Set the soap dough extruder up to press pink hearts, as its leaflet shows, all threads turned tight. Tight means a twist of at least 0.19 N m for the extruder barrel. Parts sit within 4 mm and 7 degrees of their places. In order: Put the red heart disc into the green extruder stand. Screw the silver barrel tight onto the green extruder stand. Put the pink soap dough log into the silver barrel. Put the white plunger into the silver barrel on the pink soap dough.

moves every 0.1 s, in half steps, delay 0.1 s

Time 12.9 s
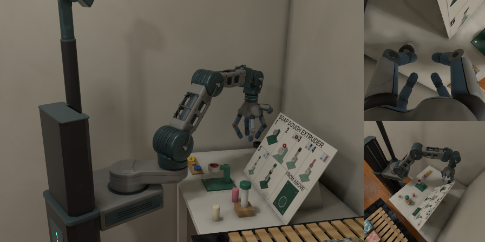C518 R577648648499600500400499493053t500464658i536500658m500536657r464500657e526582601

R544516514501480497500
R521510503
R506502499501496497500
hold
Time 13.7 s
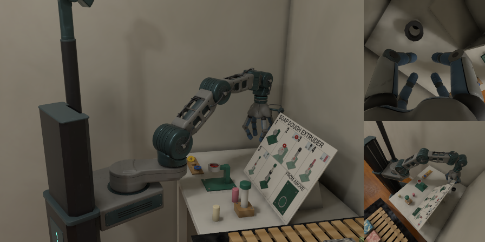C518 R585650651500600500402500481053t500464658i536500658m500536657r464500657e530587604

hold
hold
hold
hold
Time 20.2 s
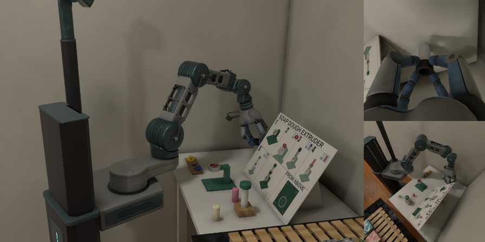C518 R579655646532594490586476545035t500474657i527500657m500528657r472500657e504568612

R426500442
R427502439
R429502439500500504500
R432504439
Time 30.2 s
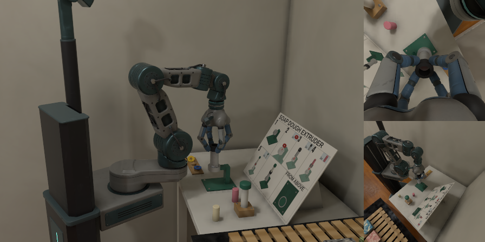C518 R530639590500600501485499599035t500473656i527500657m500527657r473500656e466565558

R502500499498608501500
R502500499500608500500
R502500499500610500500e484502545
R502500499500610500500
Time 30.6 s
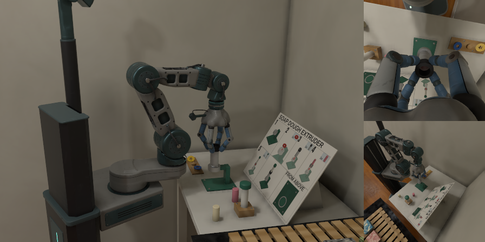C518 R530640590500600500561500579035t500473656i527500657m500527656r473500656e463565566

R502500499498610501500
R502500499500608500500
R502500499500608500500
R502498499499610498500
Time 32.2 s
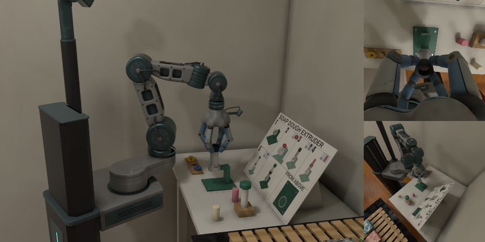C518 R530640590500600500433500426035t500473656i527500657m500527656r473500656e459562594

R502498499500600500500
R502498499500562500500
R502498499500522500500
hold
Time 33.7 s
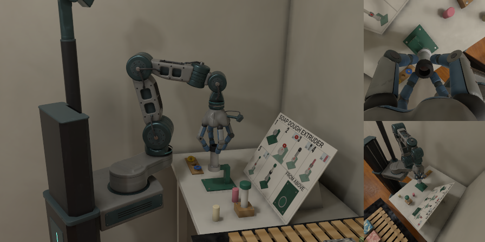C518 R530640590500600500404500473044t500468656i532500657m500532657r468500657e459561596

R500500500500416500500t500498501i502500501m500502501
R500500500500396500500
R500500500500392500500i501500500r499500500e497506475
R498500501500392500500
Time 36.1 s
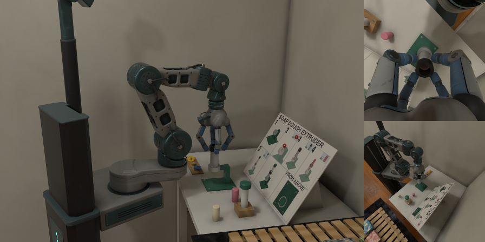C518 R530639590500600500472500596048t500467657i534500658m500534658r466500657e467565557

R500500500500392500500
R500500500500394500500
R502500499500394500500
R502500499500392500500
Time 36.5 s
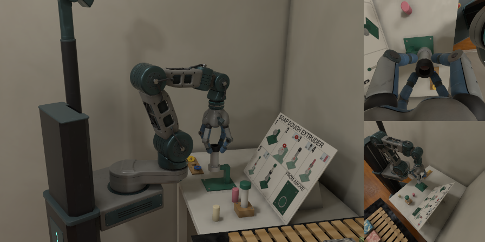C518 R530640590500600500412500547048t500467657i534500658m500534658r466500657e471563551

R500500500500392500500
R500500500500392500500
R500500500500400500500t500505500i495500500m500494500r505500500
R499502498502438499500r510500500
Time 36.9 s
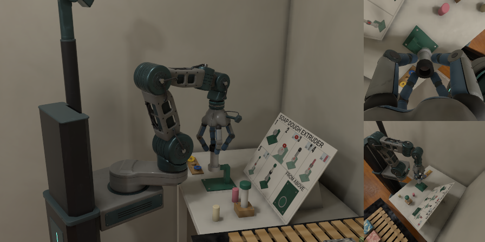C518 R530640590500600500405500470046t500468657i533500658m500533658r467500657e474562547

R499502498502478499500t500505500i495500500m500494500r505500500
Rt500505500i495500500m500494500r501500500
Rt500505500i495500500m500499500r499500500
Rt500503499i495500498m500494497r507500498
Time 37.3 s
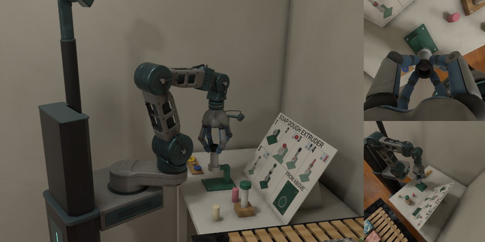C518 R530640590500600500408500461036t500473658i527500658m500529658r470500658e474562546

Rt500506496i489500495m500486494r515500494
R500502500500508500500t500509495i486500493m500482492r519500492
R500500500500544500500
R500500500500584500500r517500493
R500500500500604500500t500509496i486500493m500482492r518500492
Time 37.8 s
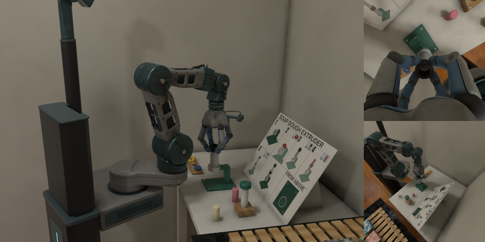C518 R530640590500600500402500482034t500474656i526500657m500527657r473500657e473563547

R500498500500608500500t500511495i484500492m500480491r520500491
R501498502498608501500t500512495i481500491m500478490r522500490
R501498502498608501500m500477489r523500489
R501498502500608500500i480500490
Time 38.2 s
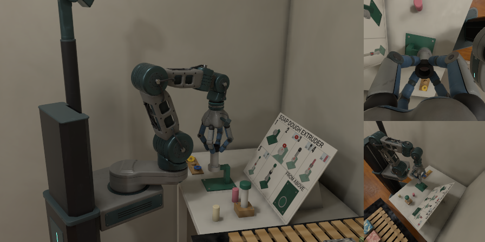C518 R530640590500600500419500558034t500474656i526500657m500527657r473500657e470564552

R503498501500608500500
R503498501500608500500
R503498501499608498500
R503498501499608498500
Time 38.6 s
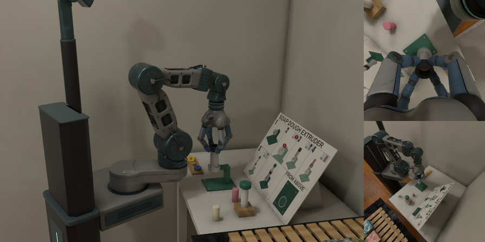C518 R530640590500600500486500599033t500474656i526500657m500527657r473500657e466565558

R503498501500608500500
R504498500500608500500
R504498500500608500500
R504498500500608500500
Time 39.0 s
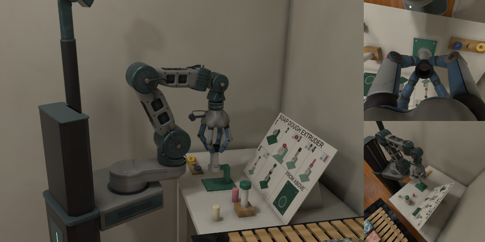C518 R530640590500600500561500579033t500474656i526500657m500527657r473500657e463565565

R504498500500608500500
R504498498500608500500
R504498498500608500500
R504496498500608500500
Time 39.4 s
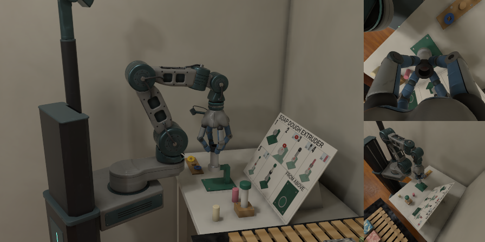C518 R530640590500600500599500511033t500474656i526500657m500527657r473500657e460565574

R504496498500608500500
R504496498500608500500
R504496498499608498500
R502496499499608498500
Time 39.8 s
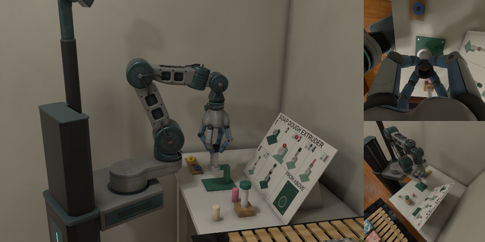C518 R530640591499600500577501436033t500474656i526500656m500526657r473500657e459564582

R501496497499608498500
R501496497500608500500
R501496497500608500500
R501496497500608500500
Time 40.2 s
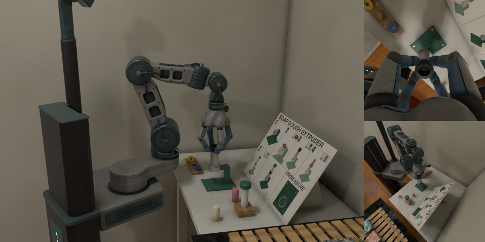C518 R530640590499600500507500400033t500474656i525500656m500527657r473500657e459563589

R501496497499608498500
R502496499499608498500
R500496500499608498500
R500496500500608500500
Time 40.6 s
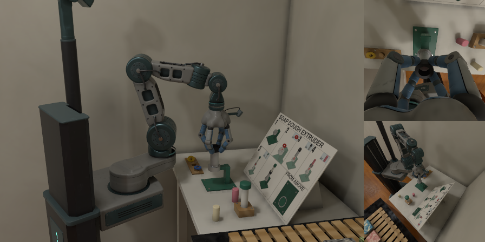C518 R530640590500600500433500426033t500474656i525500656m500527657r473500657e459562594

R500496500500600500500t500509496i485500493m499482492r518500492
R500496500500562500500t500503499i495500498m500494498r506500498
R500498500499522498500t500499500i501500500m500501500r499500500
Rt500497500i503500500m500503500r497500500
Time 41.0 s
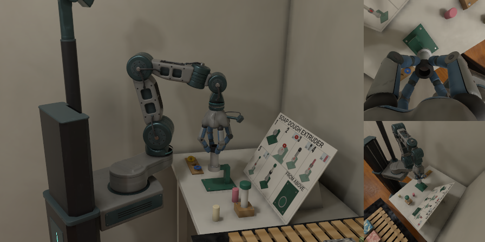C518 R530640590500600500403500475035t500474657i526500657m500528658r472500657e459561596

R500498500500500500500t500495500i505500500m500505500r495500500
Rt500494500i506500500m500506499r495500499
Rm500504500r496500500
Rt500498501m500502500r498500500
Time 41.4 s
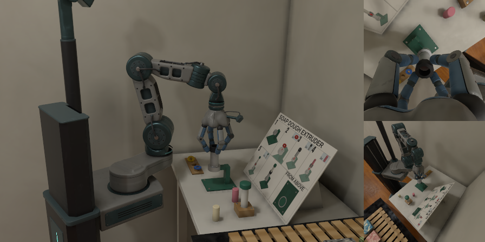C518 R530640590500600500403500475046t500468657i532500657m500533657r467500657e459561596

hold
hold
hold
R500500500500456500500t500499500
R500500500500410500500
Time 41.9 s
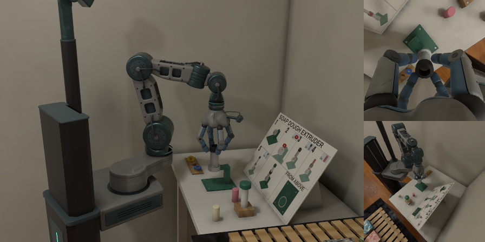C518 R530640590500600500407500463049t500466658i534500657m500534658r466500657e459561595

R500500500500394500500
R500500500500392500500
R500500500500392500500
R502500499500392500500
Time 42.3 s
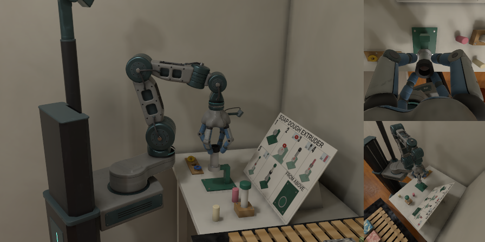C518 R530640590500600500462500408049t500466658i534500657m500534658r466500657e459562592

R500500500500392500500e500506471
R500500500500392500500
R499500498500394500500
R500500500501394502500
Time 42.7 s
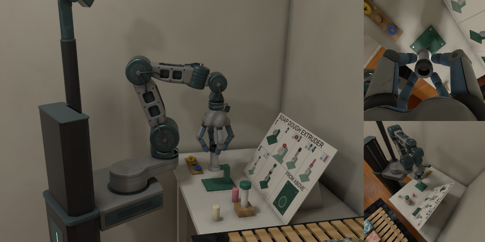C518 R530640590500600500540500408049t500466658i534500657m500534658r466500657e459564586

R500500500501392502500
R502500499500392500500
R500500500500392500500
R500500500500394500500
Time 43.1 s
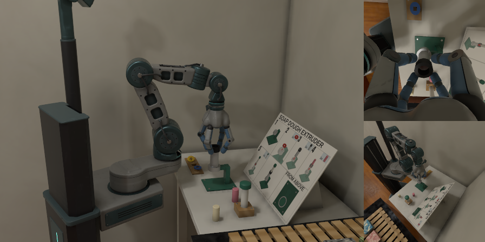C518 R530640590500600500594500465049t500466658i534500657m500534658r466500657e460564579

R500500500500394500500
R500498500500392500500
R500498500501392502500
R500500500501392502500
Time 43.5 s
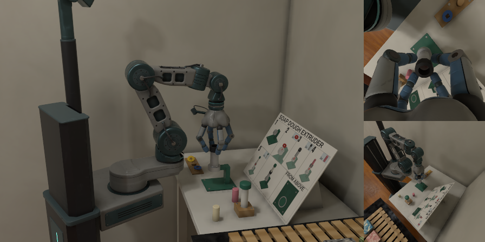C518 R530640590500600500590500543049t500466658i534500657m500534658r466500657e461565571

R500500500500394500500
R500500500500394500500
R500500500500392500500
R502500499500392500500
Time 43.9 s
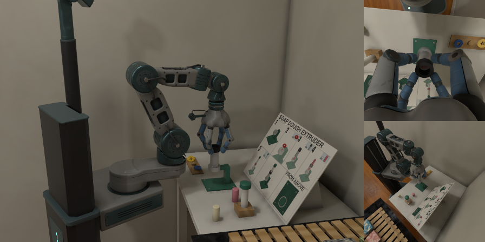C518 R530640590500600500531500595049t500466658i534500657m500534658r466500657e464565563

R500500500500394500500
R500500500500394500500
R500500500500392500500
R500500500500392500500
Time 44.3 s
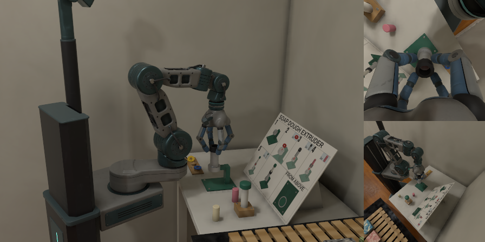C518 R530640590500600500453500588049t500466658i534500657m500534658r466500657e468564555

R500500500500394500500
R500500500500394500500
R500500500500392500500
R500500500500392500500
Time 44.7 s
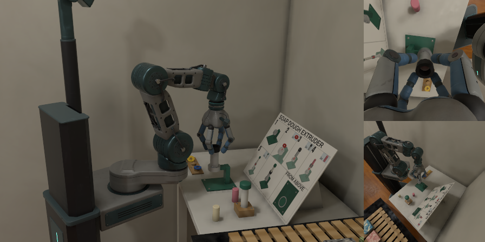C518 R530640590500600500404500528049t500466658i534500657m500534658r466500657e472563550

R499500498501392502500
R499500498501400502500
R500498500502438499500
hold
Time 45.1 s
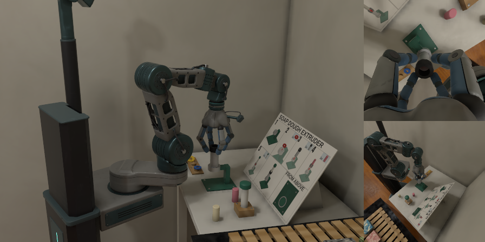C518 R530640590500600500407500462049t500466658i534500657m500534658r466500657e474562546

R500500500500498500500
Rt500505500i495500500m500495500r505500500
Ri490500500r510500500
Rt500505500i494500501m500495500r505500500
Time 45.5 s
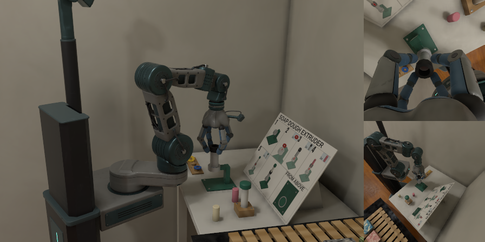C518 R530640590500600500408500461043t500469658i529500657m500531658r470500657e474562546

Rt500506500i496500500m500495500r505500500
Rt500505500i501500500m500495500r499500500
Rt500501499i496500499m500497499r504500499
R500502500t500506497i487500495m500489495r513500495
Rt500511494i480500491m500481491r521500491
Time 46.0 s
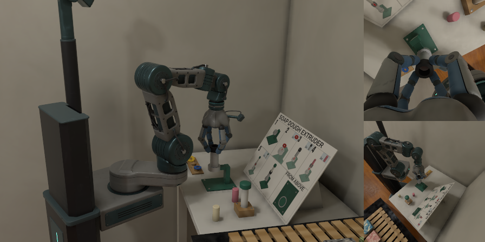C518 R530640590500600500408500461035t500473657i526500657m500527658r472500658e474562546

Rt500509496i484500493m500485493r517500492
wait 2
R500500500500544500500
R500500500500588500500
R500500500500606500500t500509496i483500493m500484493r518500492
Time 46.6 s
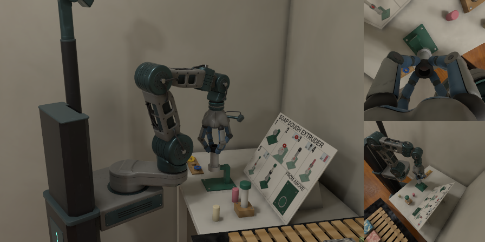C518 R530640590500600500402500482034t500474657i525500657m500527657r473500657e473563548

R500500500500608500500t500510495i481500491m500482491r520500491
R501500502500608500500t500512495i479500490m500480491r522500490
R503498501500608500500i478500489m500479490r523500489
R503498501499608498500t500512495
